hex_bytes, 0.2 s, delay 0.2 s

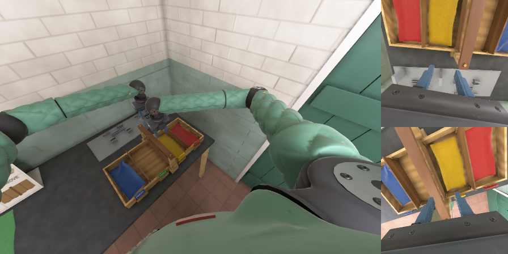R -173 601 478, -1 100 -1, 78 1 62, 50. L -303 602 640, -1 100 -1, -78 -2 -62, 50. Base. Head -20 48. Camera 864, 0 75 66, 100 0 0

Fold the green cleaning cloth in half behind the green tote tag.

9185DA8017F68098DC8C76F19707FF8147FB8DD8C6800800800800800
